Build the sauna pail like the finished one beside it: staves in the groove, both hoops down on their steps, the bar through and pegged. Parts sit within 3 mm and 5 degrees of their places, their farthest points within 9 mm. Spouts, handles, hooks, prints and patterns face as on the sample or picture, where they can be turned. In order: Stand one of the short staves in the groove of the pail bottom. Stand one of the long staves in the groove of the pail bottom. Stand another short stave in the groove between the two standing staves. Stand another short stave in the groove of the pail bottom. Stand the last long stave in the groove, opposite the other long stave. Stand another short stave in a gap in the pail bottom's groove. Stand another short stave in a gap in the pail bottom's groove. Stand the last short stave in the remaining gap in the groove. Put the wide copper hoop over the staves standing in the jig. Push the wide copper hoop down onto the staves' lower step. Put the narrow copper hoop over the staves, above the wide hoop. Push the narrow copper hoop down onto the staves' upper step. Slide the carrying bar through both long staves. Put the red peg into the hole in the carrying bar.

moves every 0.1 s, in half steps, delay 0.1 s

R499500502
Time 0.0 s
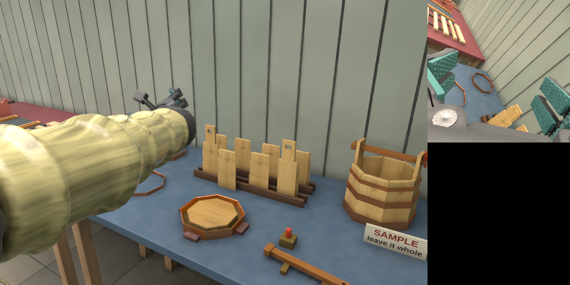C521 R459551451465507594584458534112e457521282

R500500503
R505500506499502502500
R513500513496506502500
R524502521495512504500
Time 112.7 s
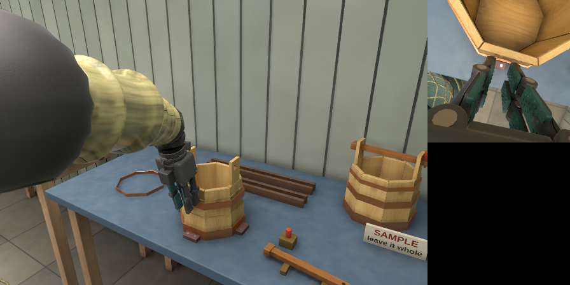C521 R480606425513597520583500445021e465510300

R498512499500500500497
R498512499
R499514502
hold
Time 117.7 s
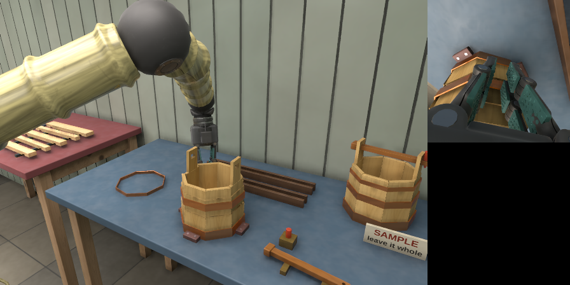C521 R491611477505597477598500520019e476505383

R501520498
hold
hold
R500506503
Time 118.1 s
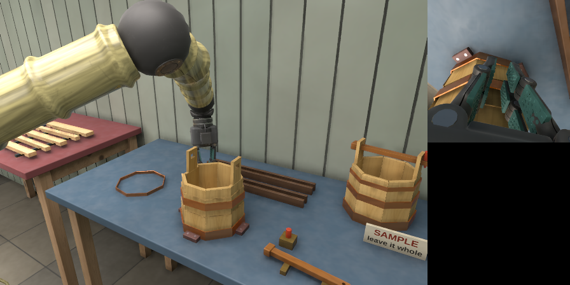C521 R491611477505597476598500520019e476505383

R498494509
R495490526
R491490544
R496494548503498500500
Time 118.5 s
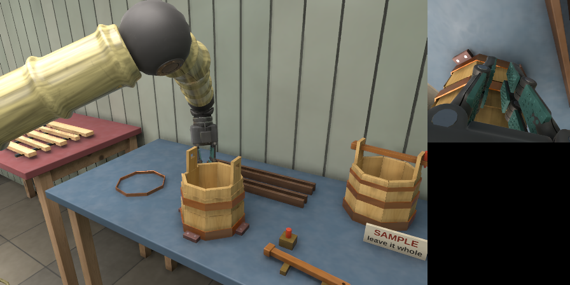C521 R491610480505597477598500520019e476505385

R509498537504494501500
R534498511510490503500
R559498490515486504500
R581500474521480506500
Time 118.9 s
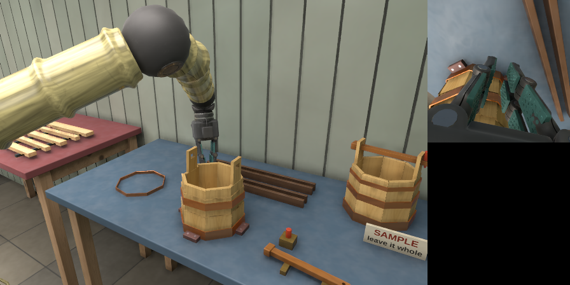C521 R493610487505598481597500524019e476507388

R597500467524476508500
R606500461527474511500
R608500455529472512500
R595500440529470515500
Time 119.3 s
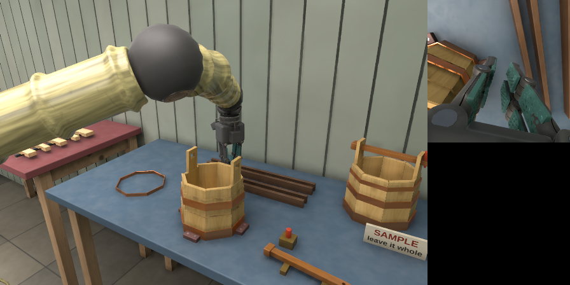C521 R514609481500600498591501541019e482515372

R579498422531466516500
R552496401529466518500
R526496386527468521500
R503498383524470521500
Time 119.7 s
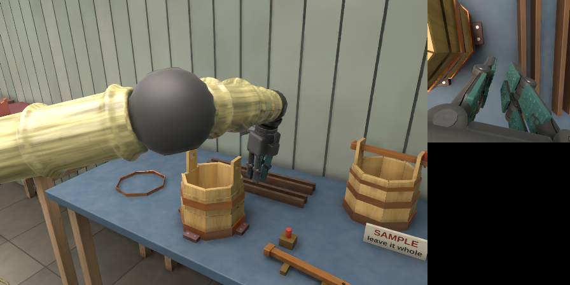C521 R531609463486597518579500562019e485528349

R489498387520472520500
R483498398515474519500
R481496414514478518500
R470498444509482515500
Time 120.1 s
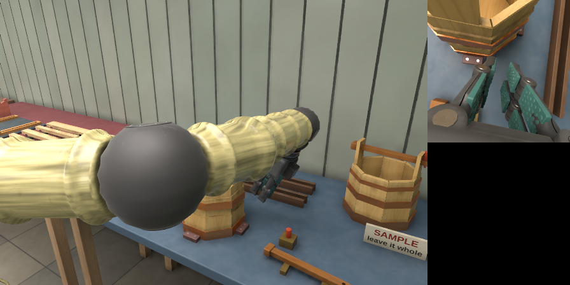C521 R531609438466590528564499577019e482537325

R458498472507488511500
R457498500502492507500
R463498512
R479500511
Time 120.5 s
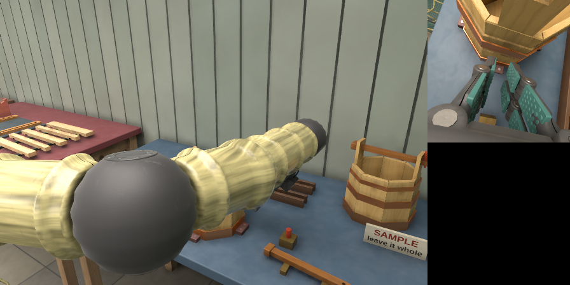C521 R524609430457585531556499583019e480540316

R492500504
hold
hold
hold
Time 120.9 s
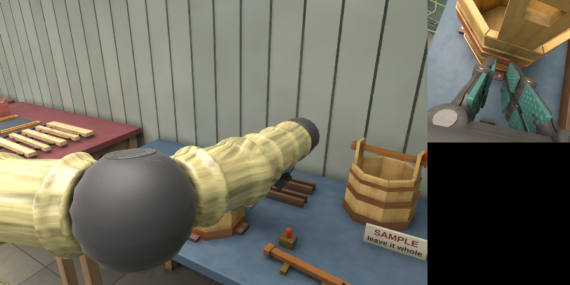C521 R521608431456585530555500583019e480540316

hold
R499500502
hold
hold
R499498502
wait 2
R495502504
R492504507498500499500
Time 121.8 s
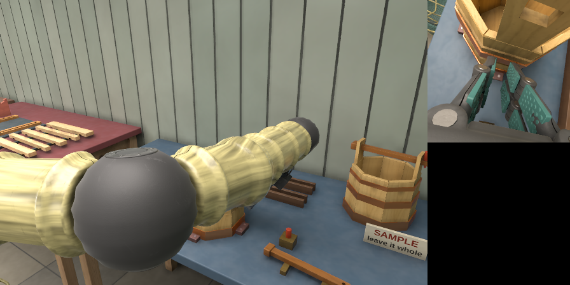C521 R521609432456585529555500583019e480540316

R494506505
R496508502
R497512500
R500514500
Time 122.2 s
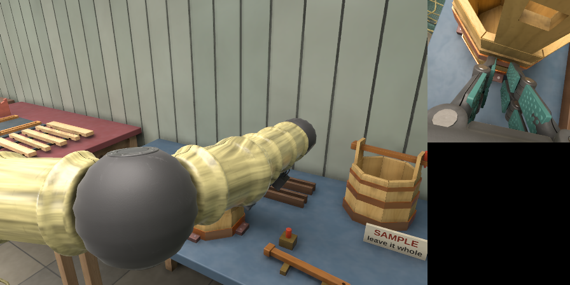C521 R520610433456585529555500583019e480540317

R499518502
R499518502498500499500
R498516503
R498516503
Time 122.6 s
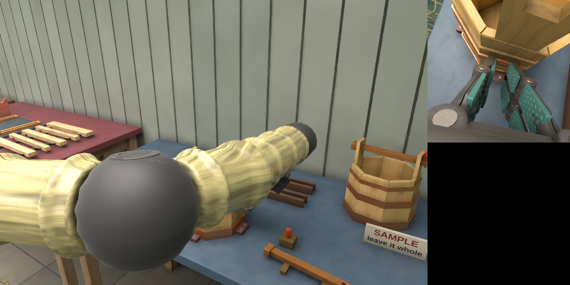C521 R520612432456585529555501583019e480541317

R494516505
R489516507
R489514507
R488516509
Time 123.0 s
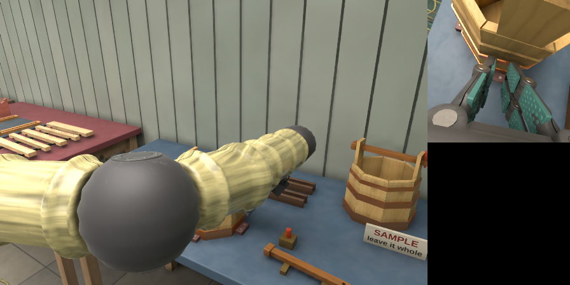C521 R520614432456585529555501584019e480541317

R487518510
R487518510
R483522512
R482524514
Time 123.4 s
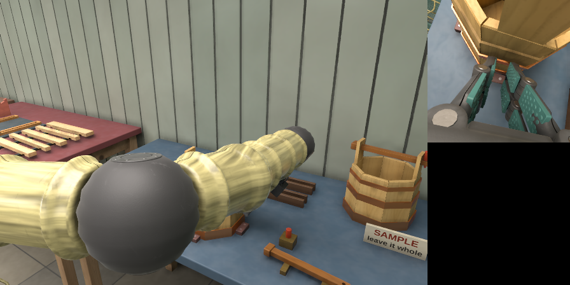C521 R519614433456585529555500584019e480541317

hold
R482524514497500498500
hold
hold
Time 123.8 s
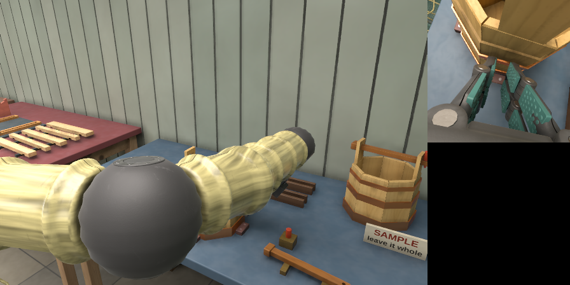C521 R519614433455584530555500584019e481541318

R488512509
R494502505
R502488501
R508470496
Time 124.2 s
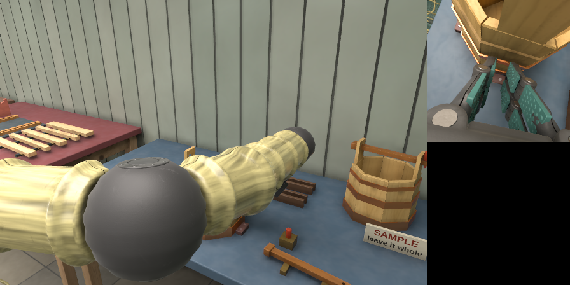C521 R519614433455585529555500584019e481541318

R506448495
R506432492
R507414491
R504396495
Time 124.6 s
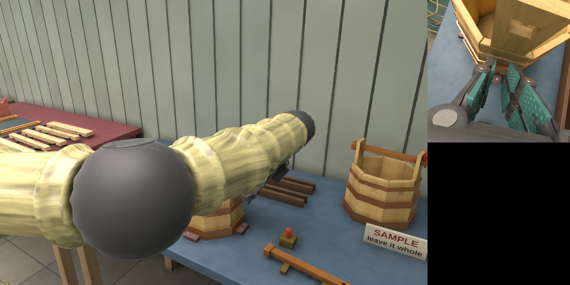C521 R520603433457586528555500584019e480537317

R498384503
R493386509
R486408515497500498500
R478436518493500492500
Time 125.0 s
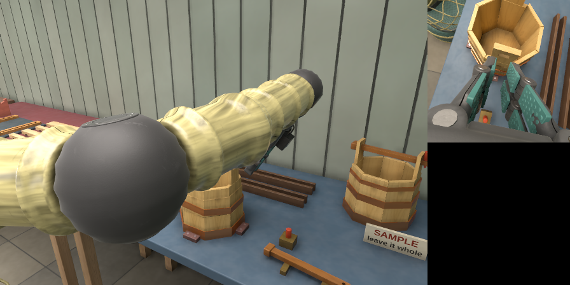C521 R520579432457585529555500583019e478529316

R460464525489498484500
R440486537484498478500
R420498554481500470500
R407498564479500466500
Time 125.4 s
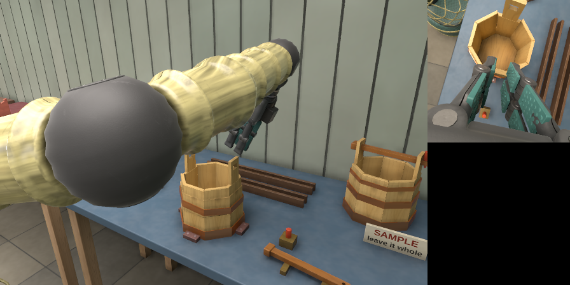C521 R512570438467592521555501584019e477521318

R400498567475500463500
R402502563475500463500e498438577
R405502563477498464500
R408502563477498464500
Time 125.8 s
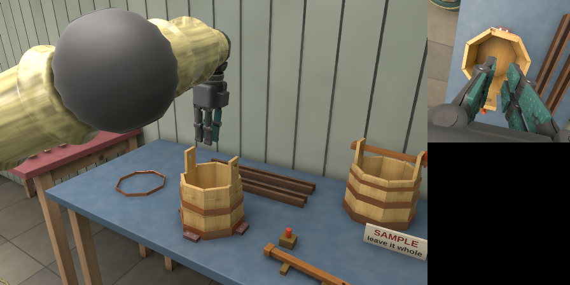C521 R491570452494600504555500583019e476508331

R419504556479500468500
R432512546484500475500
R455532528489500484500
R475552516493500492500
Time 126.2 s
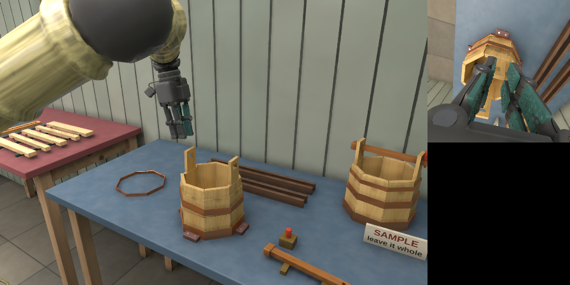C521 R473572464518598488555500584019e473494353

R489564507
R496568502500500500500
R498570499e517534511
R500570497e517536511
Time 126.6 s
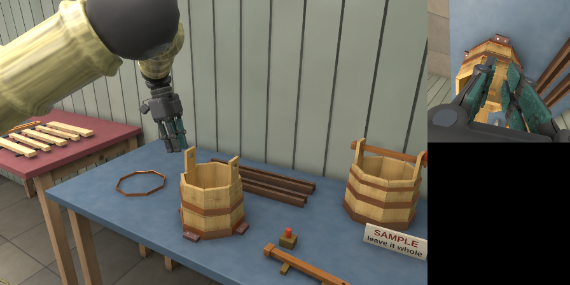C521 R470583466521597485555501584019e475496361

R501570498e514532511
R500566500e513530513
R497552500
R498538499
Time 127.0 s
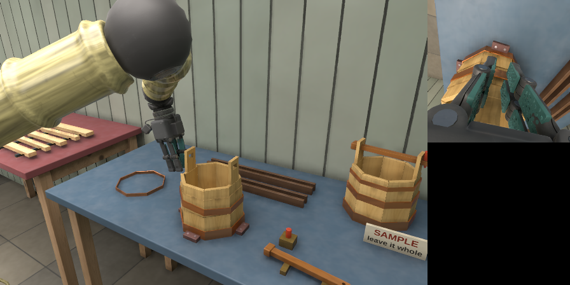C521 R470601466521597485555501583019e478504364

R498520499
hold
hold
hold
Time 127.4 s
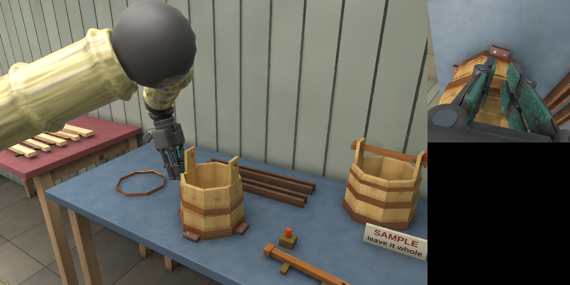C521 R470606466521597485555501584019e479506365

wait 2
R500498500
hold
R500500500
hold
R500500500
R502498497
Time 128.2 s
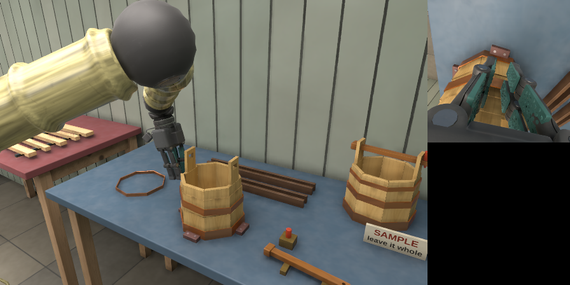C521 R470606466521597485555500584019e479506365

R509498492502500501500
R512500491503500502500
R508506493
R501510498
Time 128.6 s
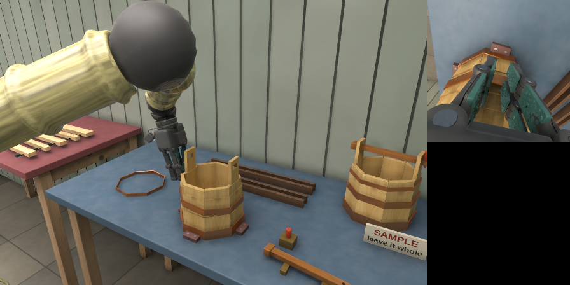C521 R472606464520597487555500583019e479507362

R499510502
R499510502
R497510500
R497514500
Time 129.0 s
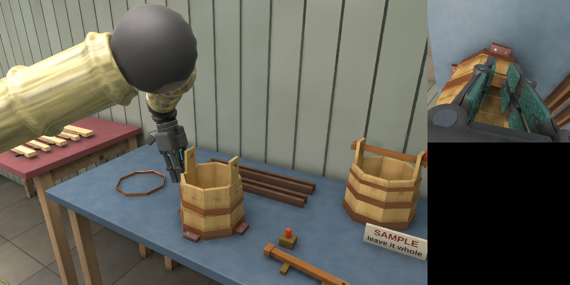C521 R472608464521597487555500584019e479507362

R497516500
R497514500
R497514500
R497514500
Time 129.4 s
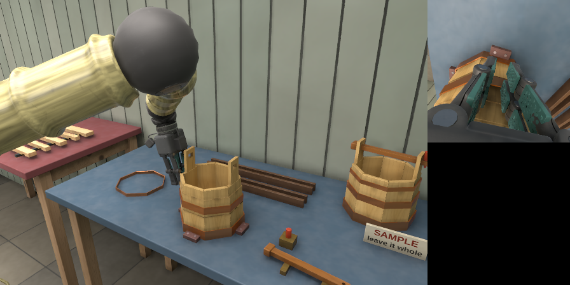C521 R471610465520597487555500584019e480508363

R500514500
R500512500
hold
hold
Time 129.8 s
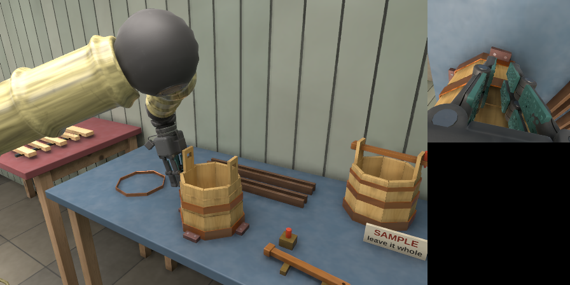C521 R471612465521597486555500584019e480509364

hold
R499496502
R496484502
R492468504
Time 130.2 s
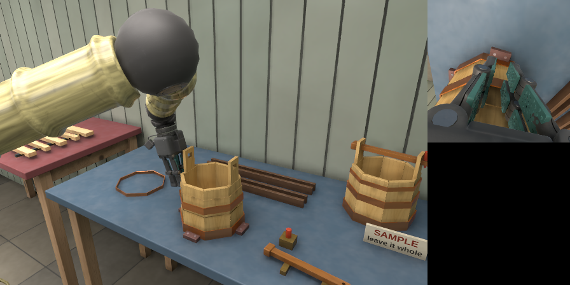C521 R471612465521597486555500584019e480509364

R492454504
R496434505e491476485
R500416503
R501400498
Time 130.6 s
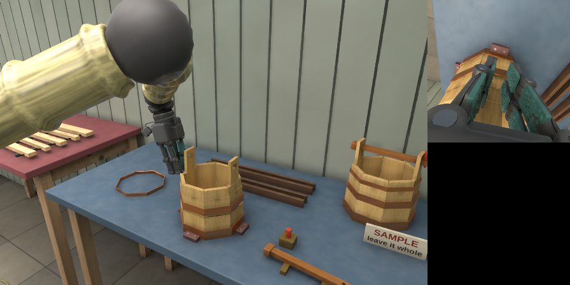C521 R470599466520597487555500584019e478504362

R500388500
R500394500
R506406499500500503500
R517430491502500507500
